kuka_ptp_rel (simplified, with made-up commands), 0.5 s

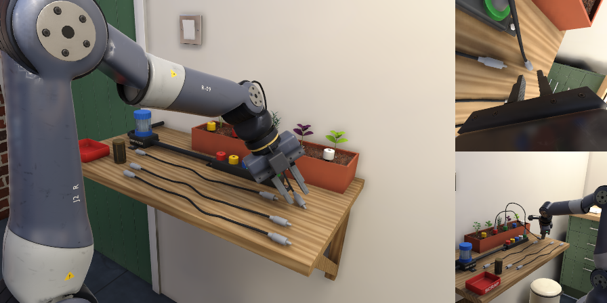R joints 10 15 92 -31 53 -39, 500 -169 890, 30 -47 -83, 60 -58 55, 27. Torso joints 284. Base. Camera -72 -377 1210, 77 52 -37, 57 -82 4

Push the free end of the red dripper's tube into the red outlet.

PTP_REL {A1 -1.58, A2 3.42, A3 -0.81, A4 -3.74, A5 -0.81, A6 4.41}
